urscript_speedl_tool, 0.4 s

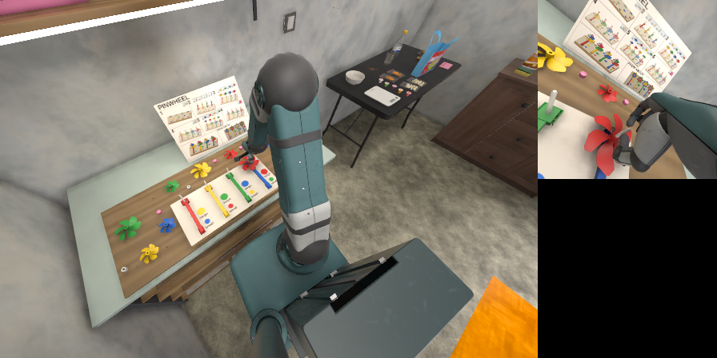R -96 671 561, 0 100 0, -36 0 93, 9, tips 18 30 106, 18 64 107, 7 44 65. Base. Camera 752, 0 84 55, 100 0 0

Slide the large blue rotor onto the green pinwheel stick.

speedl(in_tool([-0.098, 0.098, -0.004, 0.01, 0.01, 0.19]), a=5)
rq_move(230)
set_thumb([0.000, 0.000, 0.000])
set_index([-0.001, 0.003, 0.001])
set_middle([0.000, 0.002, 0.014])
set_base([0.000, 0.000, 0.000])
